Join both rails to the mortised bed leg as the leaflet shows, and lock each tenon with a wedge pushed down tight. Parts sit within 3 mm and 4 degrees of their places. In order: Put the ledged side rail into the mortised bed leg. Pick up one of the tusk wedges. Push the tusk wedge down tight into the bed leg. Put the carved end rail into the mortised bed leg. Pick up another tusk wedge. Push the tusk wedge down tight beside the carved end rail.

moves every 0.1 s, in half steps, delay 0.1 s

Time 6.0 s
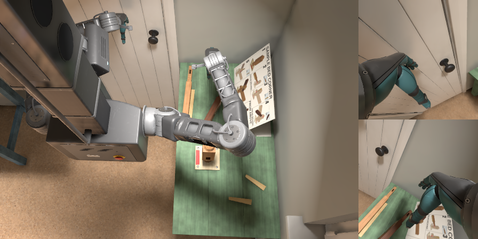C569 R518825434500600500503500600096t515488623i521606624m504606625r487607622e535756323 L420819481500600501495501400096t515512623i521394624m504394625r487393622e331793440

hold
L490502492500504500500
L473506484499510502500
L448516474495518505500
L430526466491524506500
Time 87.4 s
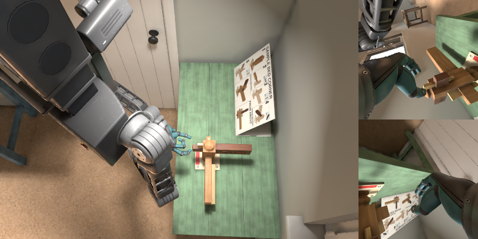C569 R474893375598496518489565575036t515522625i524572625m506572625r490540566e469822292 L488855353593536496504499600055t515488624i524418625m507418625r490460566e372820425

L439456503
L459470502
L480484501
hold
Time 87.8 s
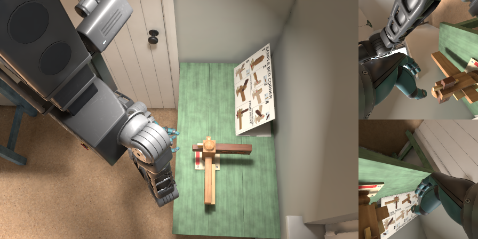C569 R474893375598496518489565575036t515522625i524572625m506572625r490540566e469822292 L480850354593536496504499600056t515489624i524418625m507418625r490460566e360820423

hold
hold
hold
hold
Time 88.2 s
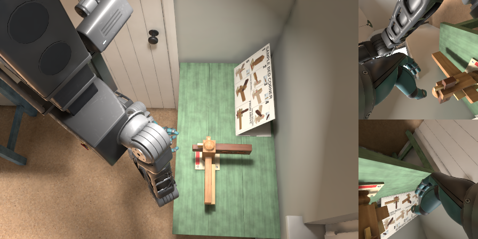C569 R474893375598495518489565575036t515522625i524572625m506572625r490540566e469822292 L480850353593536496504499600056t515489624i524418625m507418625r490460566e360820423

hold
hold
hold
hold
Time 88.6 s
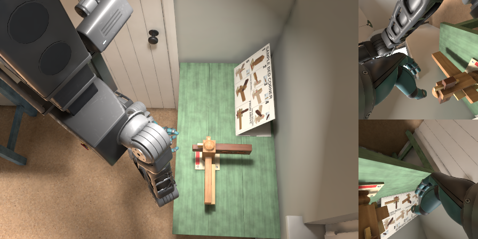C569 R474893375598495518489565575036t515522625i524572625m506572625r490540566e469822292 L480850353593536496504499600056t515489624i524418625m507418625r490460566e360820423

done
